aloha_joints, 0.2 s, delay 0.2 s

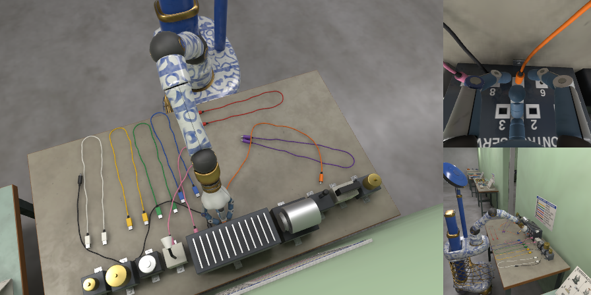R joints 37 36 34 93 -23 21 -61, 692 -99 48, 60 5 -80, 33 90 29, 31, tips 0 -20 142, 25 15 146, 18 -10 95. Torso joints 402. Base. Camera 858 -187 1086, -37 15 -92, 33 94 2
[0.643, 0.633, 0.589, 1.630, -0.399, 0.361, -1.059, 0.22, 0.000, -0.020, 0.142, 0.025, 0.015, 0.146, 0.018, -0.010, 0.095, 0.402, 0.000, 0.000, 0.000]

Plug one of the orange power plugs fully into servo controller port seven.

[0.593, 0.594, 0.533, 1.650, -0.389, 0.406, -0.975, 0.21, 0.000, -0.020, 0.142, 0.025, 0.014, 0.147, 0.018, -0.010, 0.095, 0.402, 0.000, 0.000, 0.000]
